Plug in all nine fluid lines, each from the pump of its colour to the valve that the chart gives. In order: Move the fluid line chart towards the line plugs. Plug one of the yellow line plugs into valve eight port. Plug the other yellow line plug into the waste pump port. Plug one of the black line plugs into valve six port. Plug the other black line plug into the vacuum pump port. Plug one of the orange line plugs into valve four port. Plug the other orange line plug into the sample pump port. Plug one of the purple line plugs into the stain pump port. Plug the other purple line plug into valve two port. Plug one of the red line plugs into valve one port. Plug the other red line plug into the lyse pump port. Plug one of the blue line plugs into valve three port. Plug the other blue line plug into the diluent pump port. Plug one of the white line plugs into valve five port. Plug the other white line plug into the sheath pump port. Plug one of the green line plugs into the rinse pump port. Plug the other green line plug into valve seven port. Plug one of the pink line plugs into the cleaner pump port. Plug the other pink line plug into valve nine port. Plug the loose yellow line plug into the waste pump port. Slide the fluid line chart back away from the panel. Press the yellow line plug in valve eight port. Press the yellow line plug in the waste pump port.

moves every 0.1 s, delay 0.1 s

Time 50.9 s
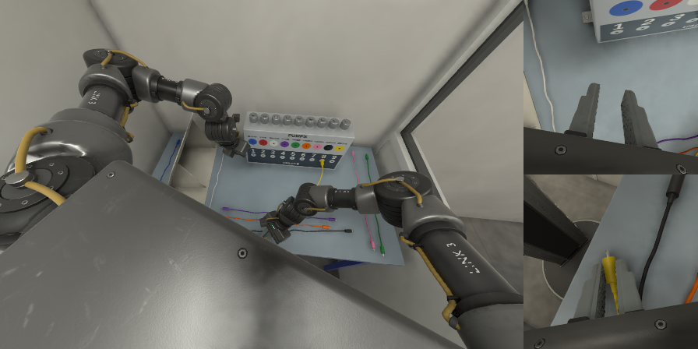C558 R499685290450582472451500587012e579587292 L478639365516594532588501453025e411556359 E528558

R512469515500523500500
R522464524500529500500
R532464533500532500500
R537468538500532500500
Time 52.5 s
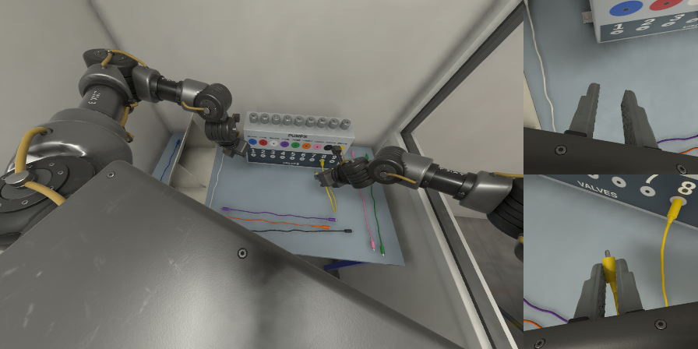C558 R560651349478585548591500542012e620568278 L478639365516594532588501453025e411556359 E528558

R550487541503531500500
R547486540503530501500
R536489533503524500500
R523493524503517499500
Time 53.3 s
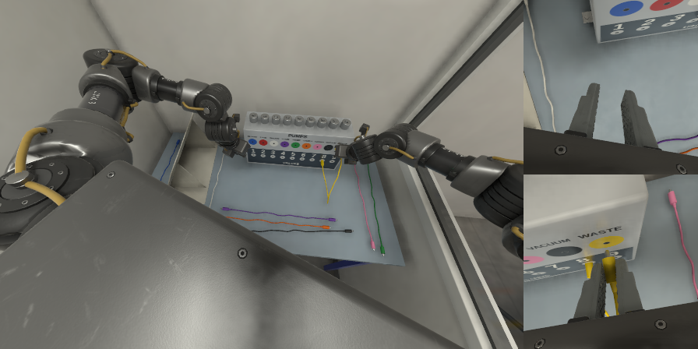C558 R583645369506582557599500490012e615566282 L478639365516594531588501453025e412556358 E528558

hold
hold
hold
hold
hold
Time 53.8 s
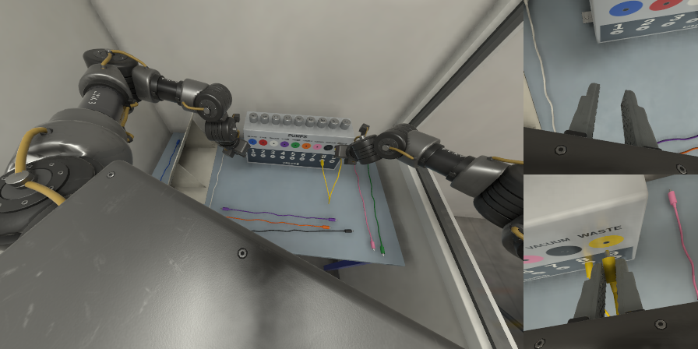C558 R583645369506582557600500490012e615566283 L478639365516594531588501453025e411556358 E528558

R501500502
R502500504
R501500505
R501500506
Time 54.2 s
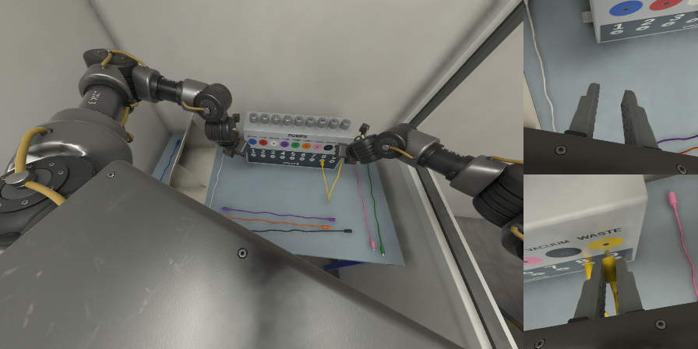C558 R584645370506582557600500490012e615566283 L478639365516594532588501453025e411556359 E528558

R501500506
R501500506
R500500506
R501500508
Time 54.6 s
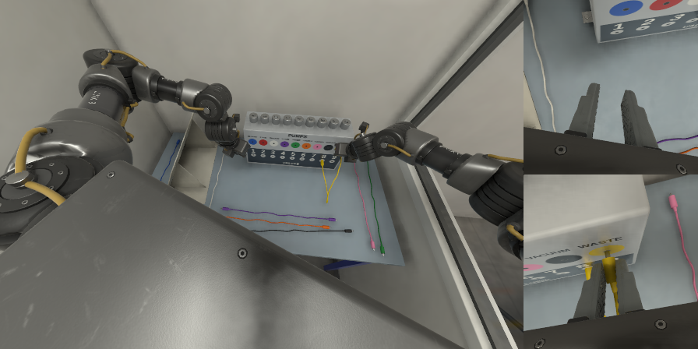C558 R584645372506582557600500490013e613566284 L478639365516594532588501453025e411556359 E528558

R501500509
R501500510
R501500512
R502500513
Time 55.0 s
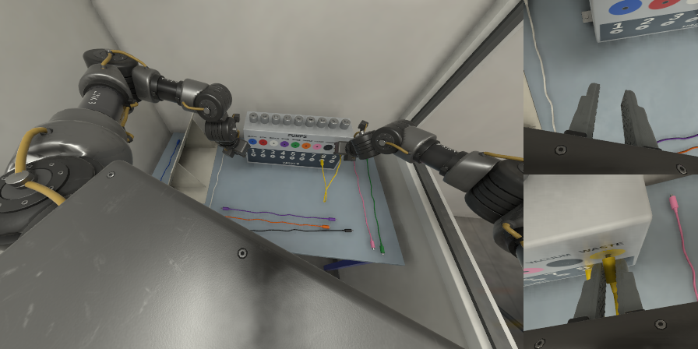C558 R584645374506583556600500490012e612566286 L478639365516594532588501453025e411556359 E528558

R502500513
R500501502501500500500
hold
hold
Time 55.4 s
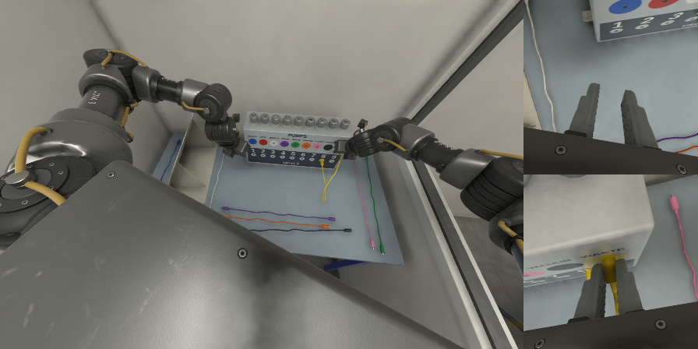C558 R584645375506583555600500490012e611566287 L478639366516594532588501453025e412556360 E528558

hold
R500501503
hold
R500500502501500500500
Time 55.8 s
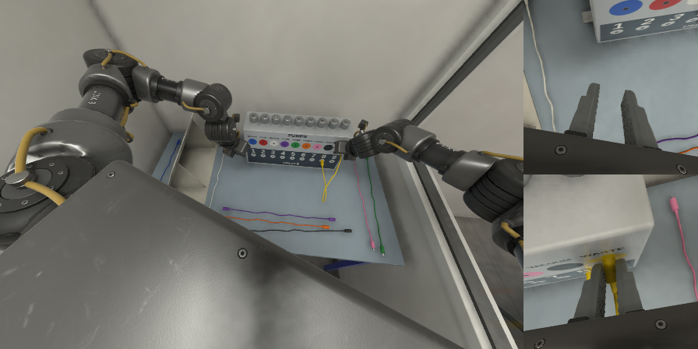C558 R584645375506583556600500490012e611566286 L478639365516594532588501453025e411556359 E528558

R500500500
R500500498
hold
hold
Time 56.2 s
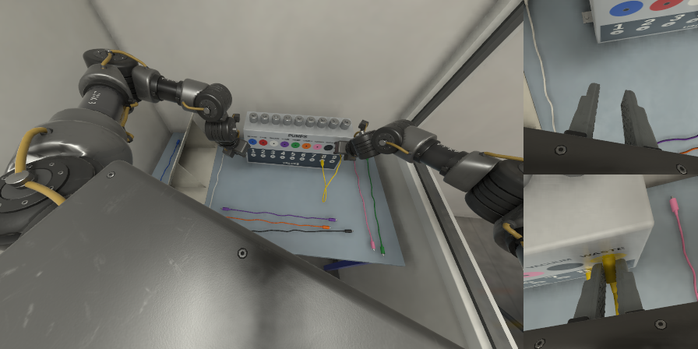C558 R584645374506582557600500490012e612566284 L478639365516594531588501453025e411556358 E528558

hold
R500500498500500500512
hold
hold
hold
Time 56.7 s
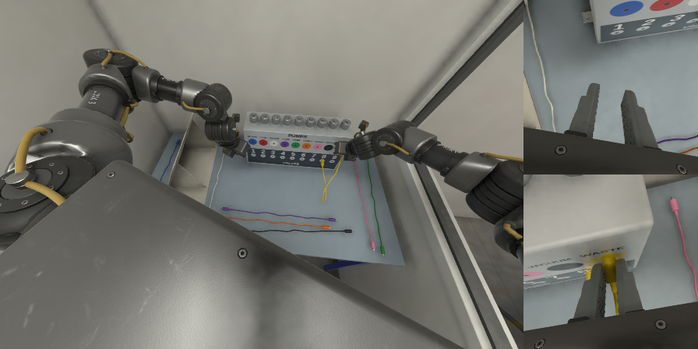C558 R584645374506582557600500490016e612566284 L478639365516594531588501453025e411556358 E528558

R499499499 L501500499
R499494496 L508502496501501499500
R498487491 L518506490503501499500e523503508
R497476486499499500500 L533511481505503498500e545504512
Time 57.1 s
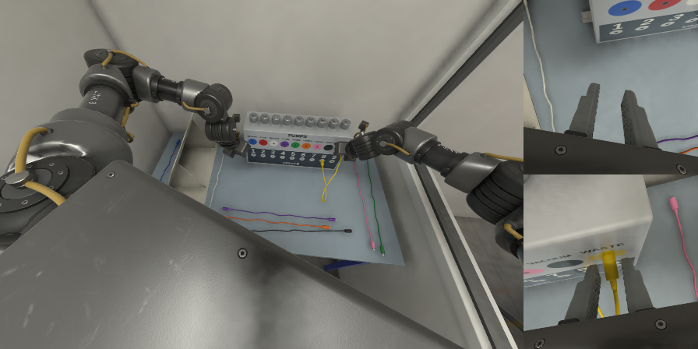C558 R584644373506582557600500490024e613566284 L479640365516593532588501453025e412556359 E528558

R493466482497498501500 L548515473507504497500e570502515
R489456477494496501500 L556518468507507497500e581508511
R482448471493494501500 L559520466506509497500e582516503
R479444467493494500500 L559522465504511497500
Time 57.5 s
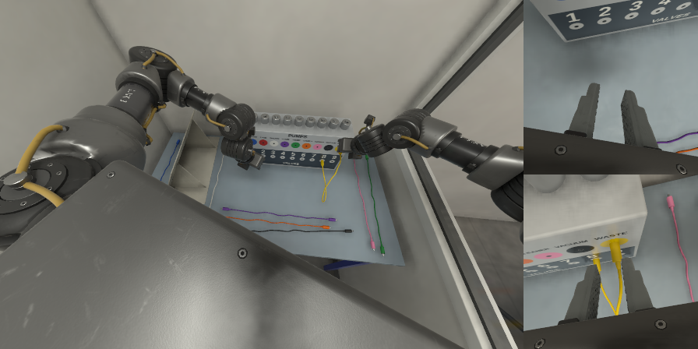C558 R581632366504584554600500493024e617558283 L495645356521590538586502448025e436558364 E528558

R477442465494494500500 L559523466502513497500
R476443465495495500500e500449499 L558523465501515497500
R476443466495495500500e497434496 L557523465501516497500
R477444466496495499500e492430494 L557522465501517498500e532532483
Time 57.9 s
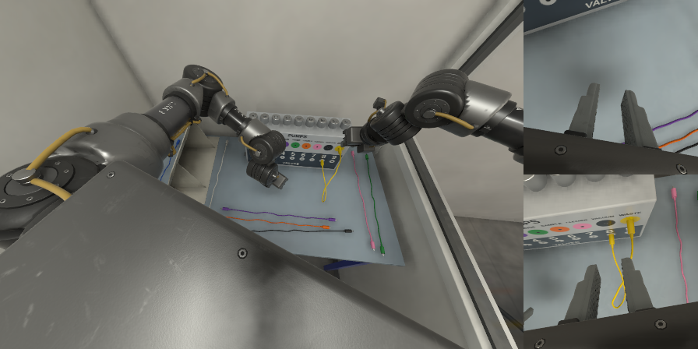C558 R573610353499587549600501501024e620541282 L519654342531588537576501435025e460569361 E528558

R477444465496495499500e489431490 L558521465501517498500e532529481
R476445464495496500500e487437487 L557520464501518498500e533524479
R476445465494496500500e484436483 L557519464502518498511e535516480
R476446465493496500500e482439480 L556519463502520498500e535513479
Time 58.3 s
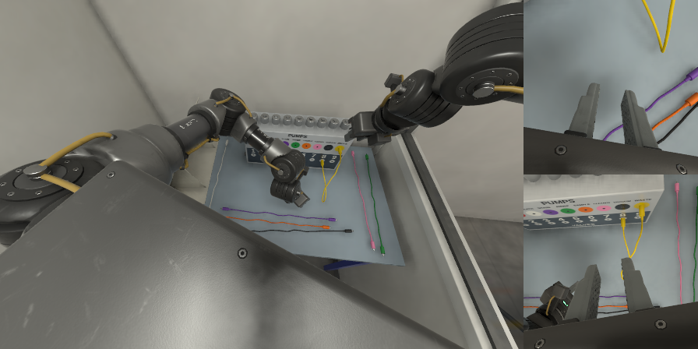C558 R564588340497589545600500507024e616515278 L541663328540586530559501419025e475580353 E528558

R477448466493497499500e478440476 L557518463501521497500e535509478
R481457472493498499500e481454480 L556517463500523497500
R486469480495498499500e486470486 L556516464500524496500
R492484489496499500500 L554514466500525495500
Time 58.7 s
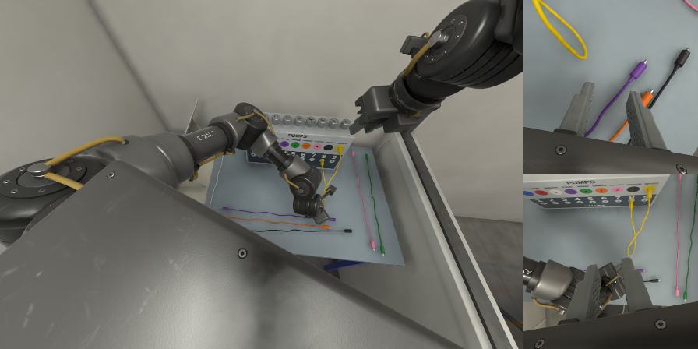C558 R555568327496593537599500511024e609492270 L564671314549585519535501406036e489584344 E528558

L551514469500524494500
L540510477500519494500
L527507484499513495500
L513503492499507497500e502506494
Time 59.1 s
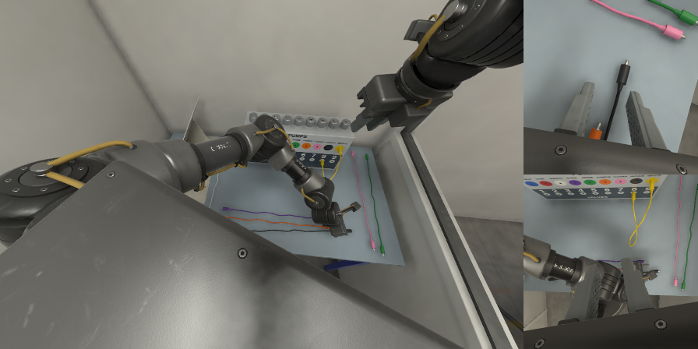C558 R553564324496594534599500512024e607489268 L583676301558581503505501400036e501586335 E528558

Le498505498
hold
hold
hold
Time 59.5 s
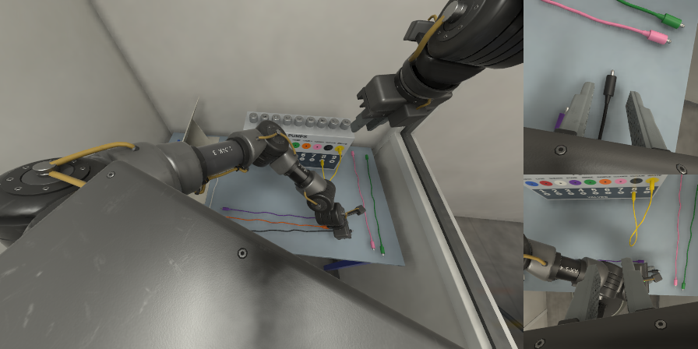C558 R553564324496594534599500512024e607489268 L587677299560580499499500400036e502588333 E528558

hold
hold
R500499499
hold
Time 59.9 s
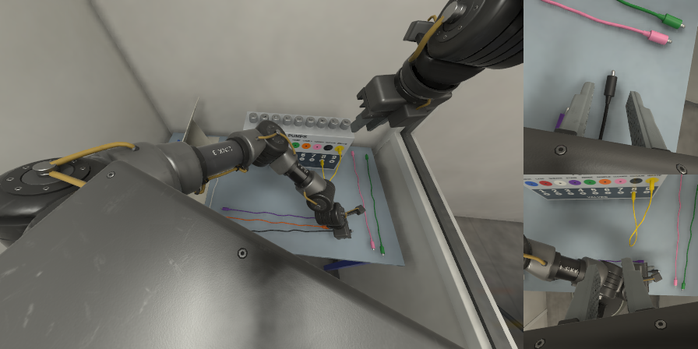C558 R553564324496594534599500512024e607489268 L586677299560580499499500400036e501588333 E528558

hold
hold
L506507500500499500485
L511513499e503515487
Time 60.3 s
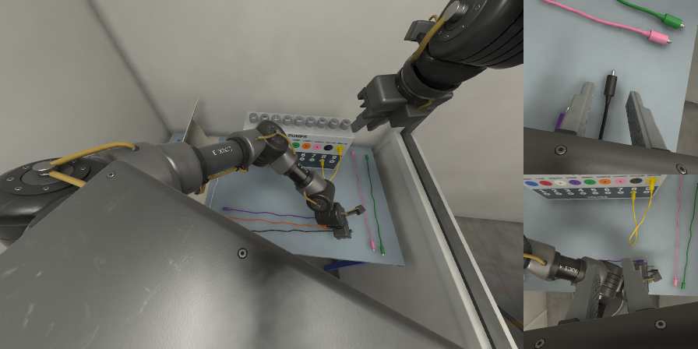C558 R554564324496594534599500512024e607489268 L587677299560580499499500400036e501588333 E528558

L511516498500498500500e501521484
L507515499e499517487
L503511500e500510491
L501508500
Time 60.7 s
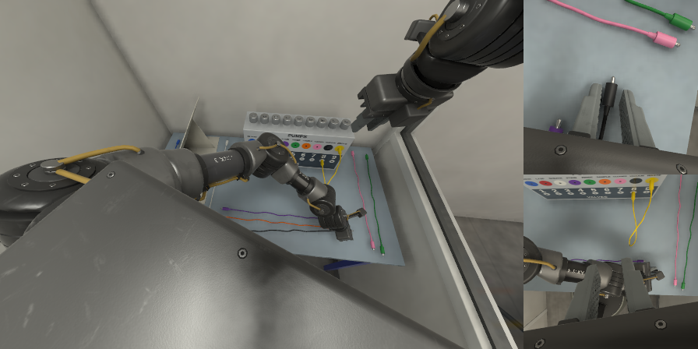C558 R553564324496594534599500512024e607489268 L590683298560580500501499400021e502594328 E528558

L499506500
L499505499
L500503500
hold
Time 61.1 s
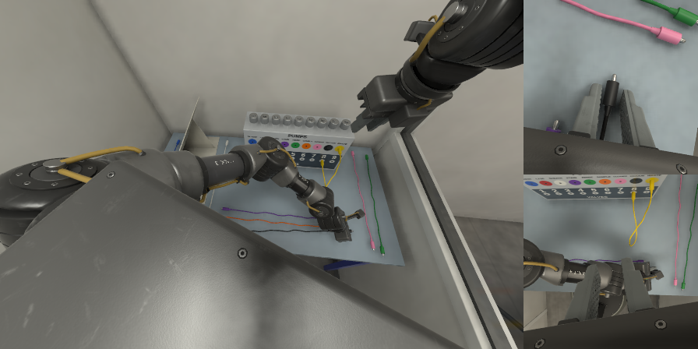C558 R554564324496594534599500512024e607489268 L590686298560580500501500400021e502596326 E528558

hold
L500501500500500500479
hold
hold
hold
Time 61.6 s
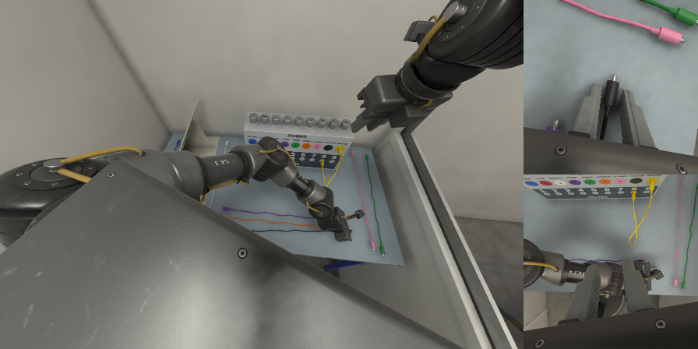C558 R553564324496594534599500512024e607489268 L590686298560580501501500400020e502596326 E528558

hold
hold
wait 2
L498490502499496502500
L493477505499491504500
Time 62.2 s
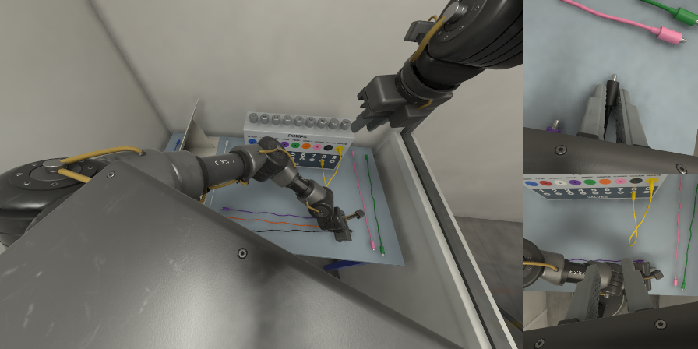C558 R554564324496594534599500512024e607489268 L590686298560580501501500400012e502596326 E528558

L481463514499484505500
L467460521498480506500
L455461530498477505500
L450468535499476505500
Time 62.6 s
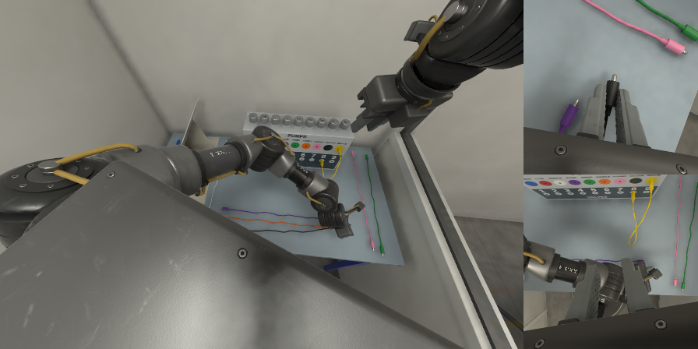C558 R553564324496594534599500512024e607489268 L583674303555583510520498402012e498591334 E528558

L447475539500475503500
L449481541500475502500e472497520
L451486546500474502500
L456490551501472502500
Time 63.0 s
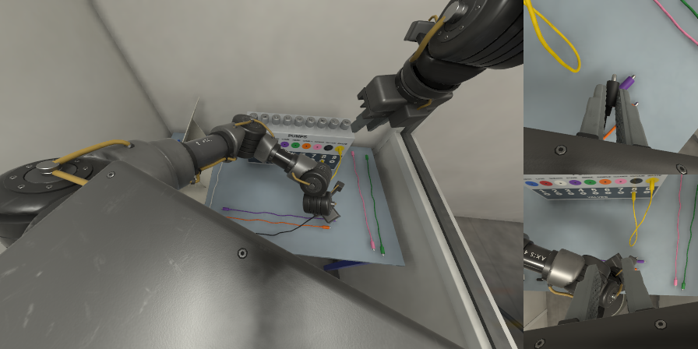C558 R554564324496594534599500512024e607489268 L564663317546585525550498413012e486589343 E528558

L464496557502470502500e489492510
L472502561503468502500e503480509
L483507564504468501500e512478505
L492511565504468500500e514488499
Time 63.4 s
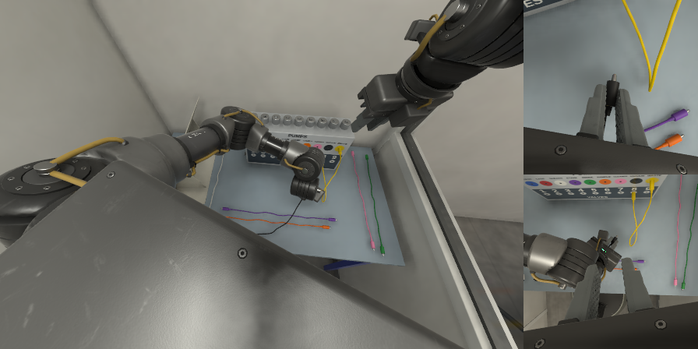C558 R554564324496594534599500512024e608489268 L549661338531586541579500439012e481585348 E528558

L498514565505469499500
L501515563505472497500
L502513550505479497500e509509491
L501509537505485497500
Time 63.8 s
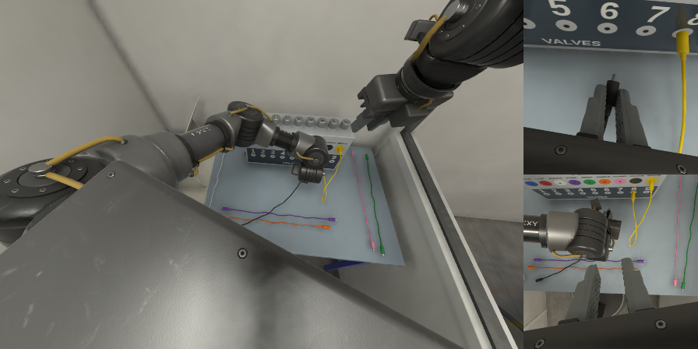C558 R553564324496594534599500512024e607489268 L547666363512583555597502476012e486583347 E528558

L500505519
L500501508502497499500
hold
hold
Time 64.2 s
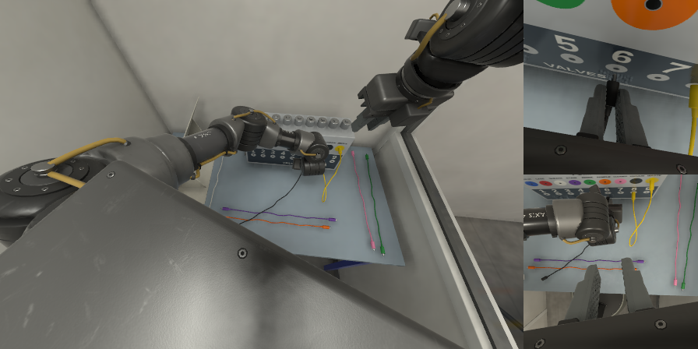C558 R553564324496594534599500512024e607489268 L547668373506580560599500490012e488585345 E528558

hold
hold
hold
hold
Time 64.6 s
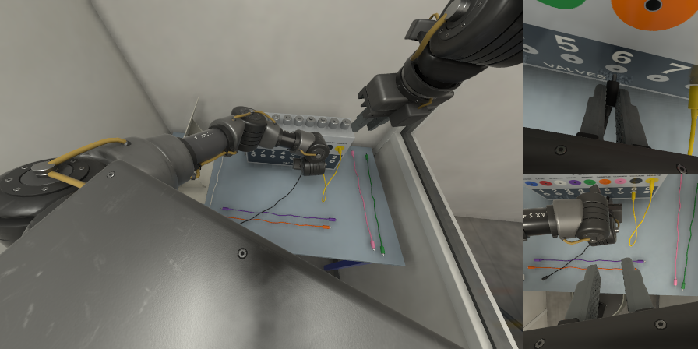C558 R553564324496594534599500512024e607489268 L548668373506580560599500490012e488585344 E528558

L500499499
hold
hold
hold
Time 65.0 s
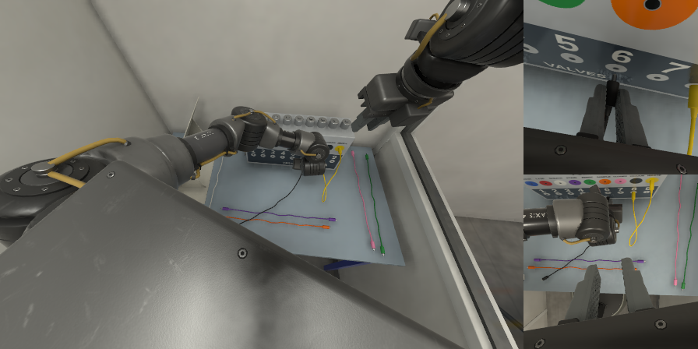C558 R554564324496594534599500512024e607489268 L548668373506580560599500490012e488585345 E528558

L500500501
L500500502
L501500503
L501500505
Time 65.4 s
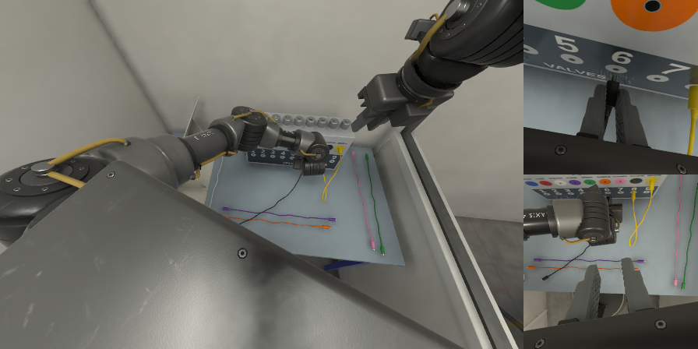C558 R554564324496594534599500512024e607489268 L548668374506580560599500490012e488585345 E528558

L501499506
L500499506
L501499507
L501500508
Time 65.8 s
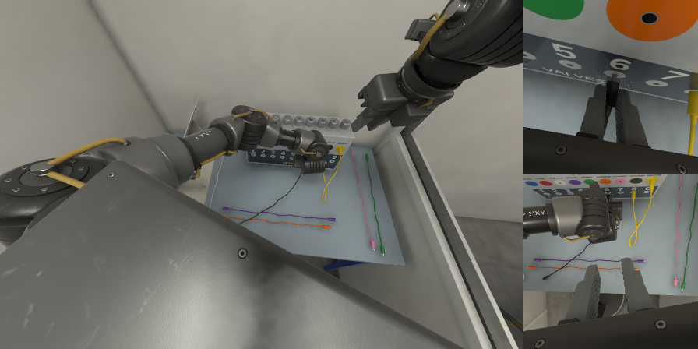C558 R554564324496594534599500512024e607489268 L548668375506580560599500490012e488584345 E528558

L501500509
L501500510
L501500512
L501500513
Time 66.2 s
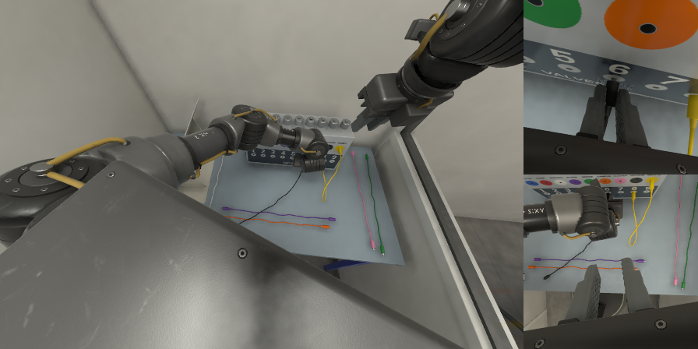C558 R554564324496594534599500512024e607489269 L548668377506581559599500490012e488584346 E528558

L501500513
L500501502500500500500
L501501502501500500500
hold
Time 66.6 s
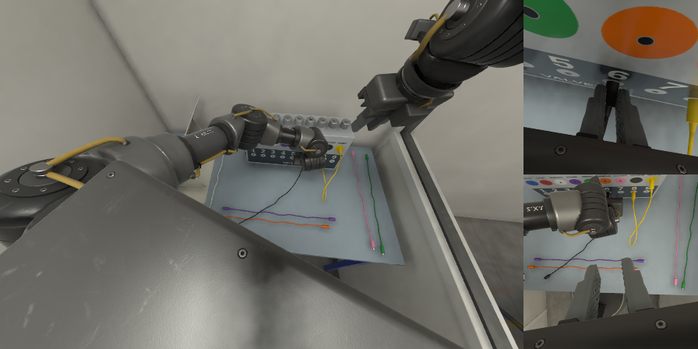C558 R554564324496594534599500512024e607489269 L548668378506581558599500490012e488584346 E528558

hold
hold
hold
L500500500501500499500
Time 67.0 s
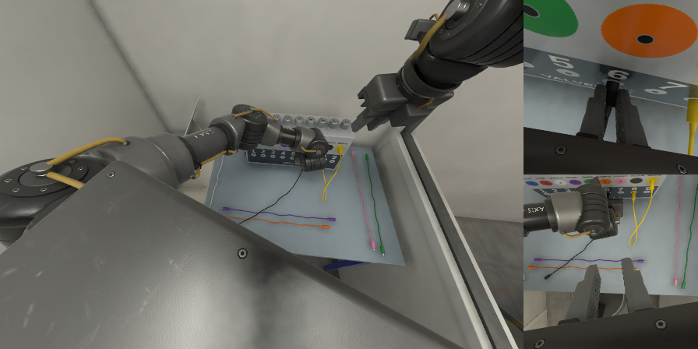C558 R554564324496594534599500512024e607489269 L548668378506581559599501490012e489584345 E528558

L500500498
L499500497
hold
hold
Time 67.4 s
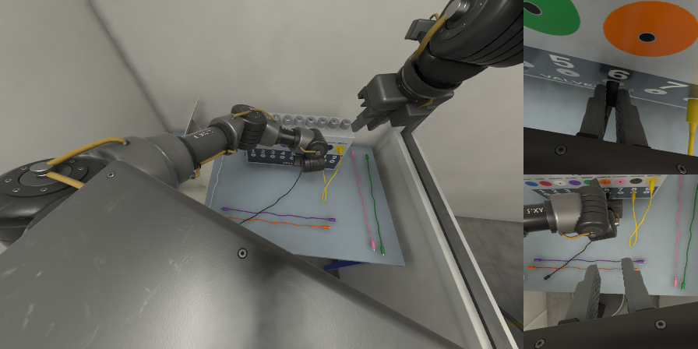C558 R553564324496594534599500512024e607489268 L548668377506580560599500490012e487584345 E528558

L500499499500500500500
hold
hold
hold
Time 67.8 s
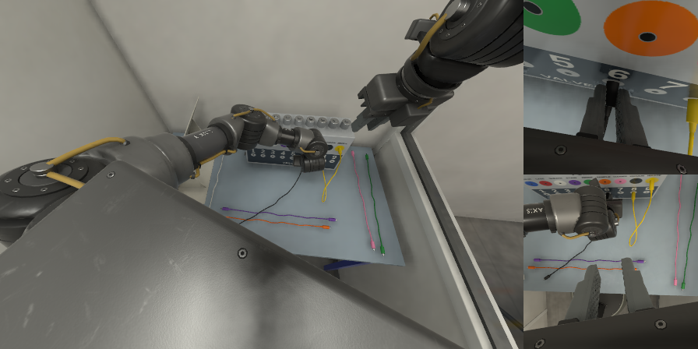C558 R553564324496594534599500512024e607489268 L548668377506580560599500490012e487584345 E528558

L500500500
hold
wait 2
L500500500500500500513
hold
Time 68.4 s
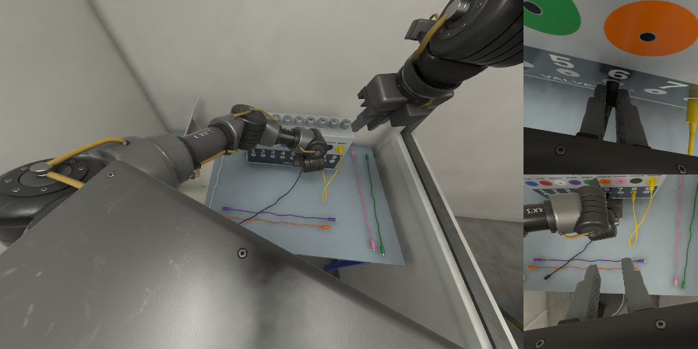C558 R554564324496594534599500512024e607489268 L548668377506580560599500490012e487584345 E528558

hold
hold
hold
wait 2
R502500493500504500500 L499495495
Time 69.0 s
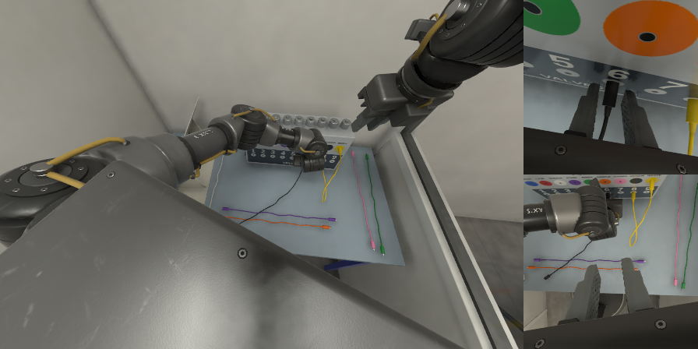C558 R553564324496594534599500512024e607489268 L548668377506580560599500490025e487584345 E528558

R506499483500511500500e500491491 L498489489
R511499472500519500500e497481482 L493483485498499500500
R514499464500524500500e496478479 L484481486496496499500
R515499458500527500500e496480480 L471483486492491498500e482493513
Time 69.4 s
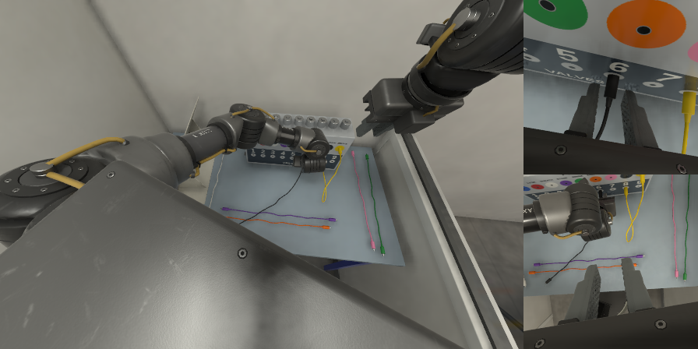C558 R556564319500594534600500498024e607486264 L547665374506580559599499490025e486583346 E528558

R515499457499528500500e495480480 L456489485487487497500e475485518
R513500462499525500500e492478478 L449496483487483498500e477479519
R511501469499520500500e491480479 L448501484490479500500e487474516
R507501480500512500500 L451506483493476502500e501474509
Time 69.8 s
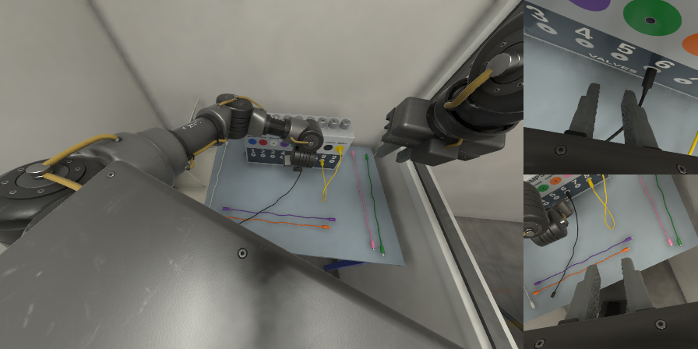C558 R562564303512594532593501463024e605477256 L532660368502588548600495506025e478579352 E528558

R504500490500506500500 L451509483496473503500e506475506
L452514480496471502500e501483505
L453519478494470499500e493489506
L453523475493467496500e488492507
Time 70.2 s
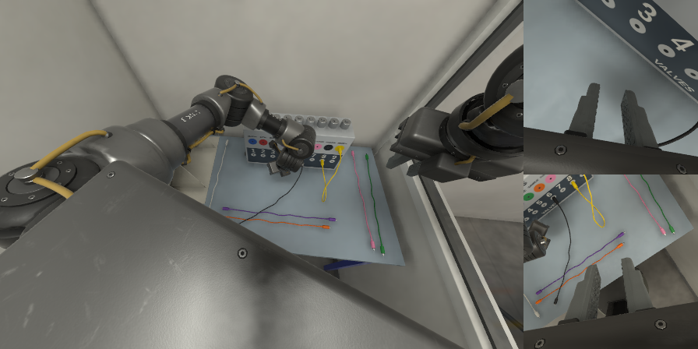C558 R563564298516594531588501453024e604474253 L514663361486590540592497539025e478570356 E528558

L456523473494466495500e491493505
L460521470496466497500e490501503
L465517468497466499500e488511501
L467515465497466502500e493513499
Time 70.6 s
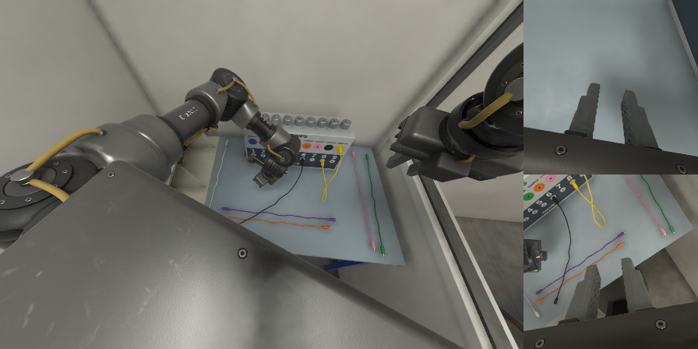C558 R563564298516594530588500453024e604474252 L497672351477594525566497575025e474568357 E528558

L469513464498466504511e497511498
L471509462498466505500e497512497
R500500500 L472508458499466506500e497511497
L474505456499467507500e499512496
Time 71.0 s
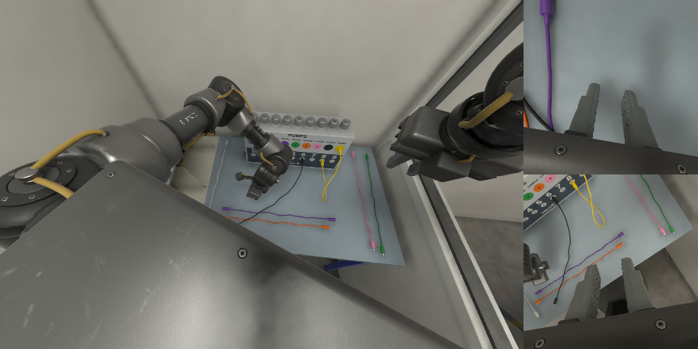C558 R563564298516594530588500453024e604474253 L484677336465593509525501597025e471573357 E528558

L476503453499468509500e499513496
L478501451499468511500
L479499449499469512500e495519494
L483499456499474511500e500512495
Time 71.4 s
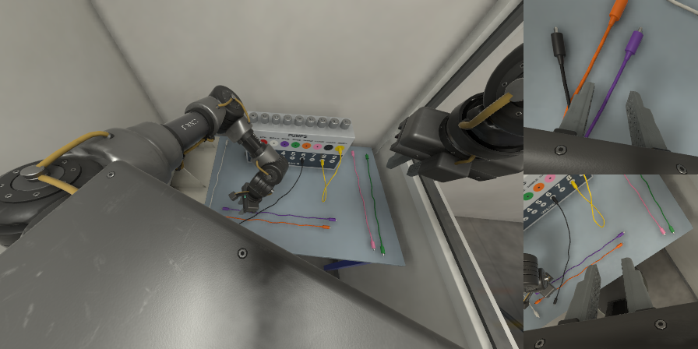C558 R564564298516594530588500453024e604474253 L475678318455589490481502598036e471579355 E528558

L488499466498481508500e502506497
L493499480499489505500
L497499491499495502500
hold
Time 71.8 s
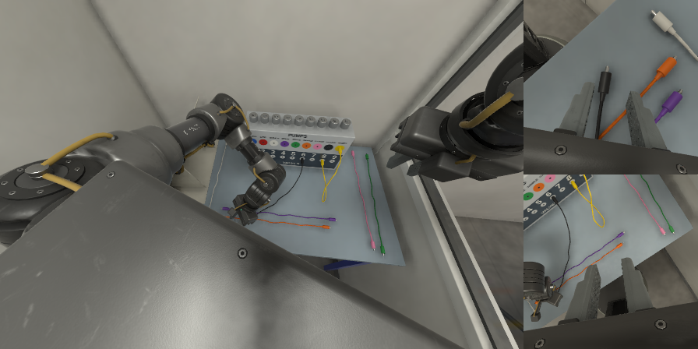C558 R564564298516594530588500453024e604474253 L469678304450583475455499589036e471582353 E528558

hold
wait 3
R499500500
hold
hold
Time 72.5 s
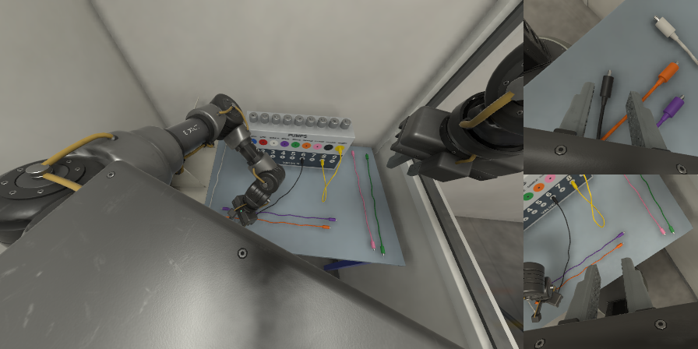C558 R563564298516594530588500453024e604474253 L469678304450583474453499588036e470583354 E528558

hold
L497505497500499500485
L494510494
L493513493499499501500
